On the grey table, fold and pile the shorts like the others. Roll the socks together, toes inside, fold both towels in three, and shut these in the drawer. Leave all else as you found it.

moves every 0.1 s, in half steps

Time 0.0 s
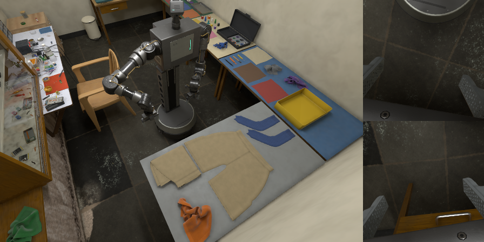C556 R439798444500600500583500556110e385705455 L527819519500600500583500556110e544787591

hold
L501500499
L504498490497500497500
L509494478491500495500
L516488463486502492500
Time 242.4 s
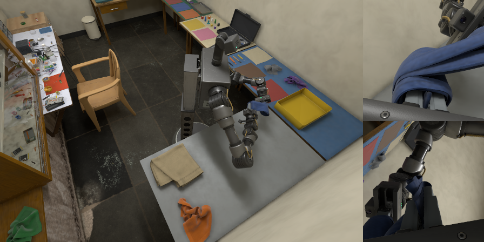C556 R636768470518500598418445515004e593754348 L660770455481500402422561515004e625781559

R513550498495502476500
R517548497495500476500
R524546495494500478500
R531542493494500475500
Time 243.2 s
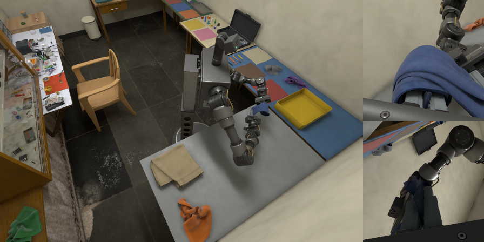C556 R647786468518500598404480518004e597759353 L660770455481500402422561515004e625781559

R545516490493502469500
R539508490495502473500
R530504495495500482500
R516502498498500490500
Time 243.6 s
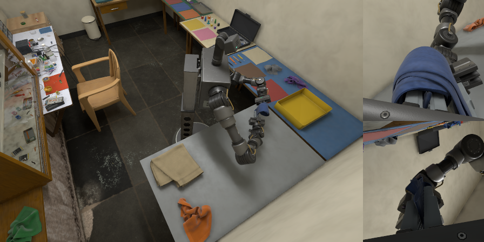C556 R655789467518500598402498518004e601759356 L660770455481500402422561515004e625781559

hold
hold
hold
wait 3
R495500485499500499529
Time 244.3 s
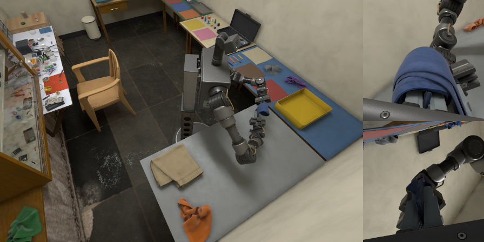C556 R656789467518500598402500518004e601759356 L660770455481500402422561515004e625781559

R493500469497502500500
R492500459e485478475
R490500461497500500500
R492500462
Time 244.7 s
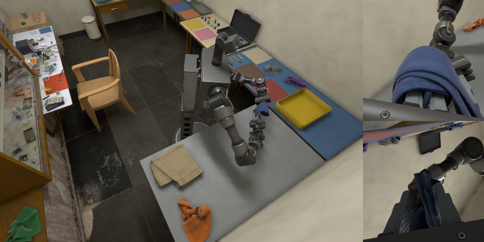C556 R654789460519502598402500519033e598756352 L660770455481500402422561515004e625781559

R493500463497500500500
R492500462
R490498461497500500500
R492500462
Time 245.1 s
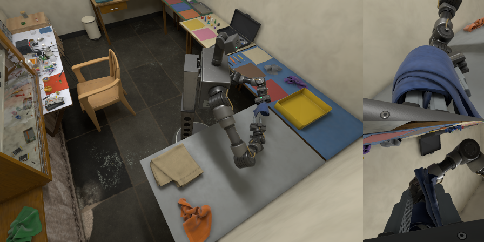C556 R653789452519503598402500519033e595752347 L660770455481500402422561515004e625781559

R492500462497498500500
R493500463
R495498465497500500500
R496500477
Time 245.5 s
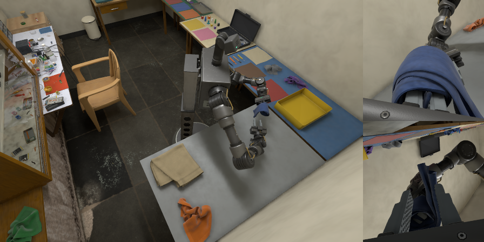C556 R652789445519505598402500519033e592749344 L660770455481500402422561515004e625781559

R497500492
hold
hold
hold
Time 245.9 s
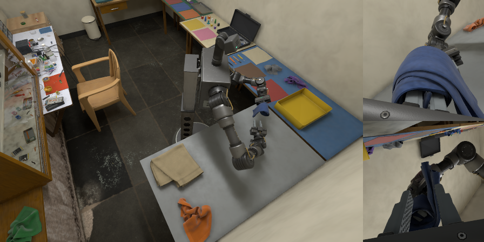C556 R651789443519505598402501519033e591748343 L660770455481500402422561515004e625781559

hold
R500496494493500502540
R498494487484500502540
R498490482473502502540
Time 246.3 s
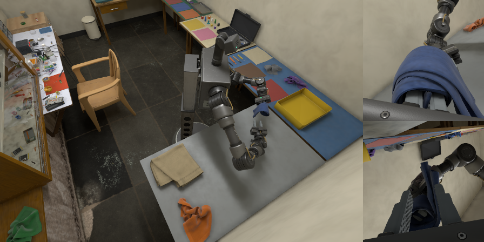C556 R652788443519508598402501519033e591746342 L660770455481500402422561515004e625781559

R495486479466502501540
R497482480463502501540
R497482483462502503527
R497480486462502503500
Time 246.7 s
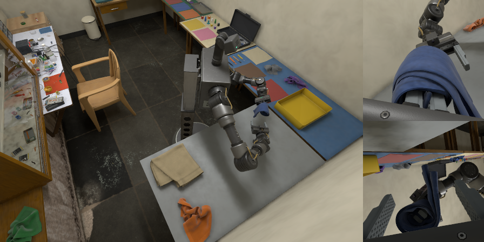C556 R651786439520530593402504520088e590735337 L660770455481500402422561515004e625781559

R497478486462500503500
R497476489462500503500
R500474492462502503500e530452500
R500472494462504500500
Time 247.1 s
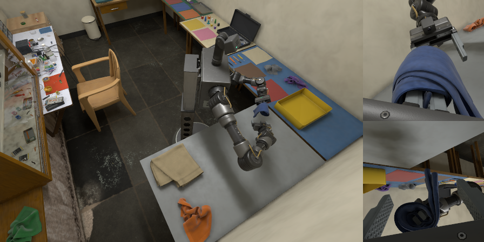C556 R650780436521557580402508519093e593726336 L660770455481500402422561515004e625781559

R500468497462504500500
R499462501463504498500
R500454506462506497500
R502448510463508495500
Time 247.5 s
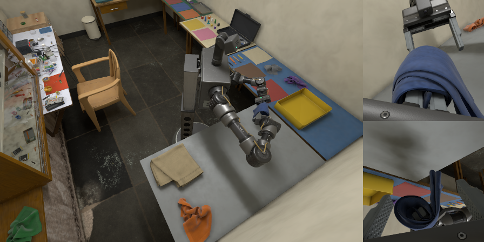C556 R650773436525575562403515520093e603717339 L660770455481500402422561515004e625781559

R502446516463508495500
R501448520463506495500
R501452523462506497500e602402585
R501462525462508497500e598390600
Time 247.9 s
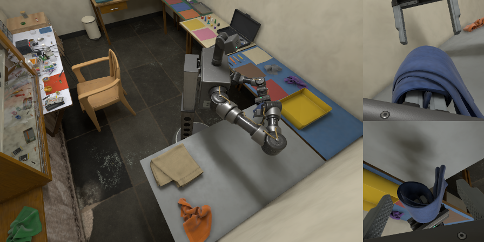C556 R651763439530587540405524520093e621702352 L660770455481500402422561515004e625781559

R502472527463508495500e587384618
R504484528463508495500e576388632
R505492532464510494500e565394647
R508500538464512494500e555406667
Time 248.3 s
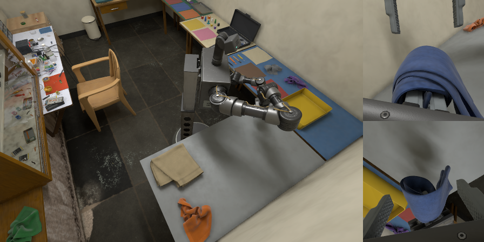C556 R651759445536592515407533518093e636679378 L660770455481500402422561515004e624781559

R513502542466512493500e539418674
R511502541471510492500e522432655
R508502532479508494500e505448623
R503502517e498470567
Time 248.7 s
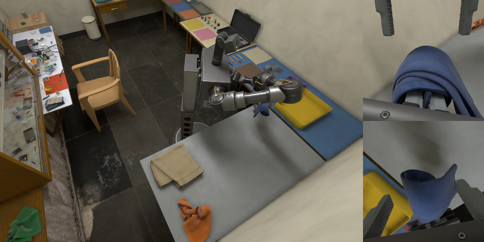C556 R654759453541591494411542517093e641665408 L660770455481500402422561515004e624781559

hold
R501500499500500500500
hold
hold
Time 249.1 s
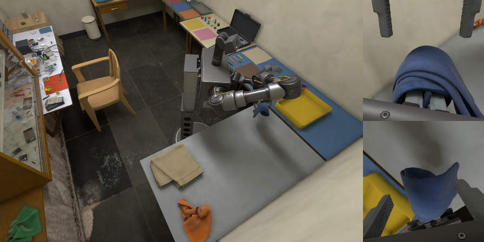C556 R654759453541591492411542517093e641664411 L660770455481501402422561515004e624781559

R499500501
hold
hold
hold
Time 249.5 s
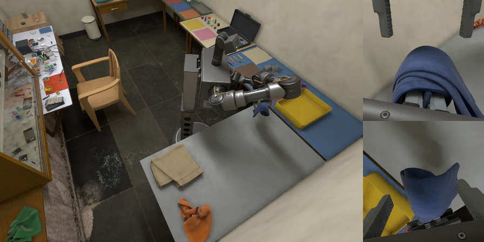C556 R654759453541591492411542517093e641664411 L660770455481500402422561515004e624781559

hold
hold
hold
L500500500
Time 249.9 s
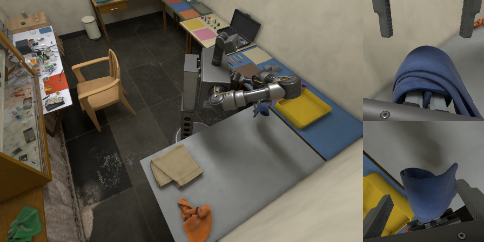C556 R654759453541591492411542517093e641664411 L660770455481500402422561515004e624781559

hold
hold
hold
R503506500
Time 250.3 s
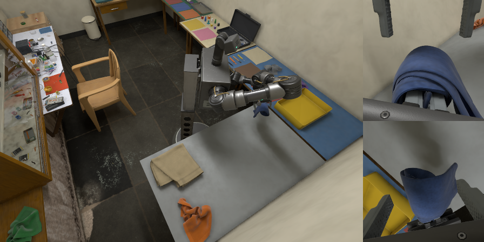C556 R654759453541591492411542517093e641664411 L660770455481500402422561515004e624781559

R506512500e500500506
R510522498e499496510
R513526498e498492514
R514528497e500498514
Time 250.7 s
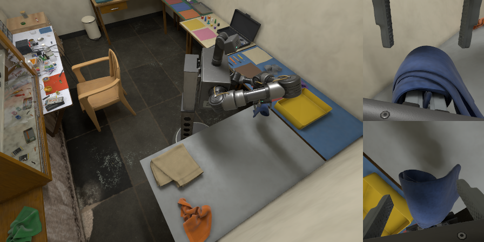C556 R656763453541591492411542517093e641664413 L660770455481500402422561515004e625781559

R514530497e506508508
R516530498
R515530495500498500500
R517530497
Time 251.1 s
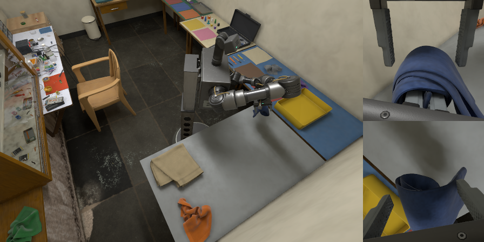C556 R658768452541591492411542517093e643667414 L660770455481500402422561515004e624781559

R514530497
R510524498
R507518498
hold
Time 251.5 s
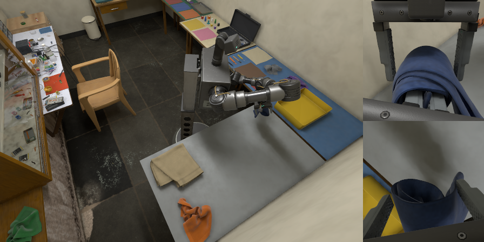C556 R661774452541591492411542517093e645672413 L660770455481500402422561515004e624781559

hold
R500500500
hold
hold
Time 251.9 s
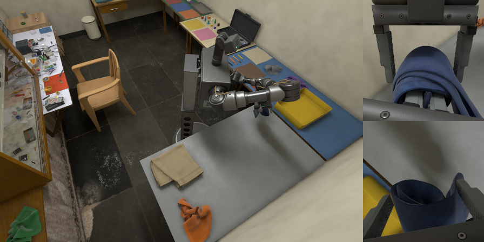C556 R661775452542591492411542517093e645672413 L660770455481500402422561515004e624781559

hold
hold
R500500500500500500496
hold
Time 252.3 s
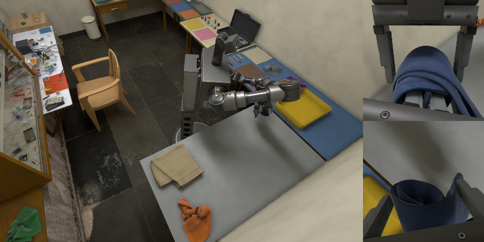C556 R662775452542591492411542517093e645672413 L660770455481500402422561515004e624781559

R500500500500500500496
R500500500500500500496
hold
R500498500500500500496
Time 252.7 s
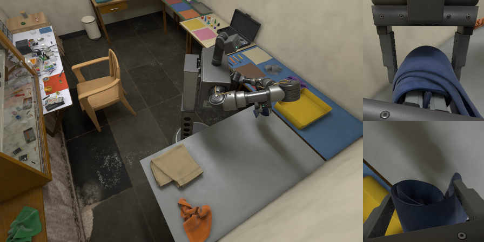C556 R662775452542591492411542517085e645673413 L660770455481500402422561515004e624781559

hold
R499500501500500500496
hold
R500500500500500500496
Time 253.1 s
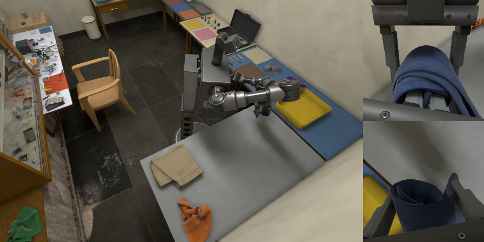C556 R661775452541591492411542517077e645672413 L660770455481500402422561515004e624781559

hold
R500500500500500500496
hold
R500500500500500500496
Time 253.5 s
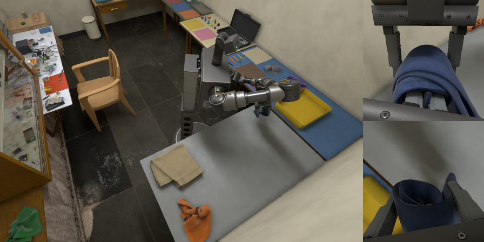C556 R662775452541591492411542517069e645673413 L660770455481500402422561515004e624781559

hold
R500498500500500500496
hold
R499500499500500500496
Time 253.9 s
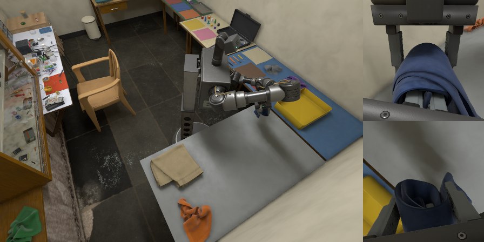C556 R662775452541591492411542517061e645672413 L660770455481500402422561515004e624781559

hold
R500500500500500500496
hold
R499500501500500500496
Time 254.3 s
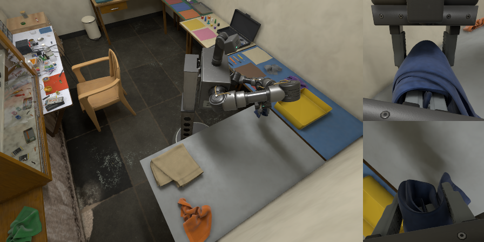C556 R662775452541591492411542517053e645672413 L660770455481500402422561515004e624781559

hold
R500500500500500500496
hold
R500500500500500500496
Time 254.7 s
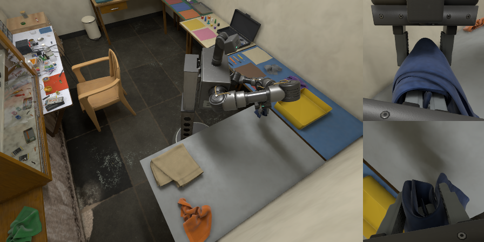C556 R662775452541591492411542517046e645672413 L660770455481500402422561515004e624781559

hold
R499500501500500500496
hold
R500500500500500500496
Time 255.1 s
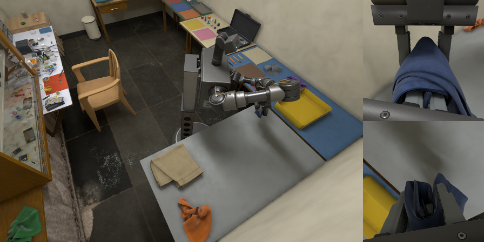C556 R662775452542591492411542517039e645673413 L660770455481501402422561515004e624781559

hold
R499500499500500500496
hold
R499500501500500500496
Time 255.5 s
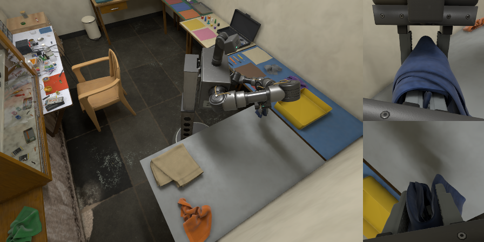C556 R662775451542590492411543517034e645672413 L660770455481501402422561515004e625781559

hold
R499500504501500501496
hold
R500500503500500500496
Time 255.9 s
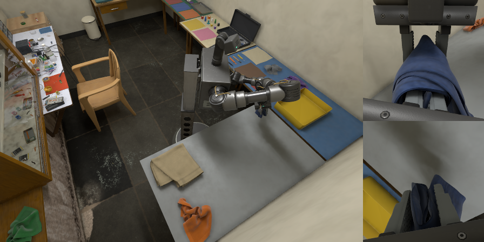C556 R661775451541591492411542517029e645673413 L660770456481500402422561515004e624781559

hold
R500498506500498500496
hold
R502498504503500500496
